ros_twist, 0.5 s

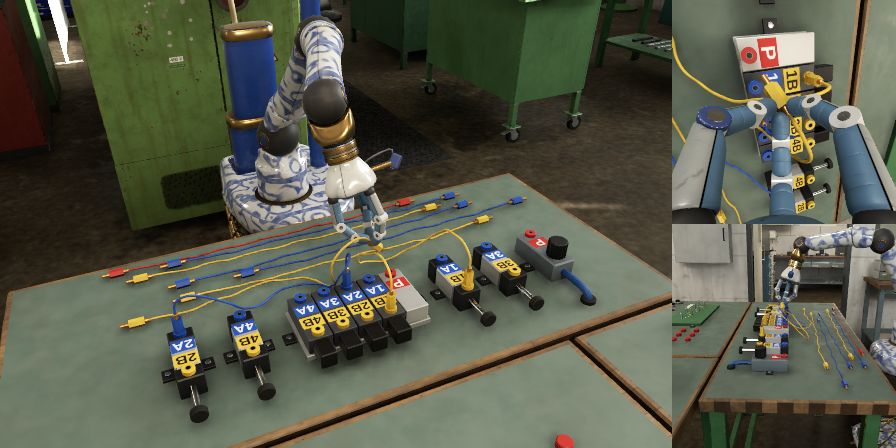R 634 -14 152, 32 16 -93, 79 -58 17, 7, tips 0 -16 146, 13 4 146, -4 -1 141. Base. Camera 1383 -368 701, -79 31 -53, 39 92 -3

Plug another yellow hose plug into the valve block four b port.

twist: {linear: {x: 0.091, y: -0.174, z: -0.009}, angular: {x: -0.52, y: -0.46, z: 0.52}}
gripper: {position: 0.000}
thumb: {thumb_x: 0.000, thumb_y: 0.000, thumb_z: 0.000}
index: {index_x: 0.000, index_y: 0.000, index_z: 0.000}
middle: {middle_x: 0.000, middle_y: 0.000, middle_z: 0.000}
cmd_vel: {linear: {x: 0.000, y: 0.000}, angular: {z: 0.000}}
